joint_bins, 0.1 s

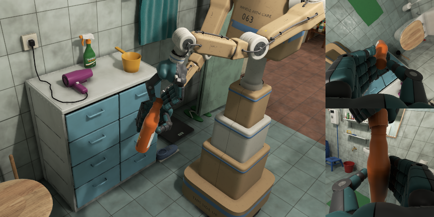R joints 26 -1 39 -33 31 106, 733 -72 944, 91 41 1, 40 -89 23, 54, tips 0 -46 180, 43 34 183, 14 34 183, -14 34 183, -43 34 183. L joints 66 -6 45 11 -91 168, 712 -32 1092, 20 -17 -97, 78 -56 26, 30, tips 0 34 180, 43 -21 183, 14 -21 183, -14 -21 183, -43 -21 183. Torso joints 682. Camera 1528 739 1792, -61 -57 -55, -71 70 6

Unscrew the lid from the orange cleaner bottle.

128 128 128 128 128 128 63 128 128 128 128 128 128 128 128 128 128 128 128 128 128 128 128 128 131 128 125 128 24 128 128 128 128 128 128 128 128 128 128 128 128 128 128 128 128
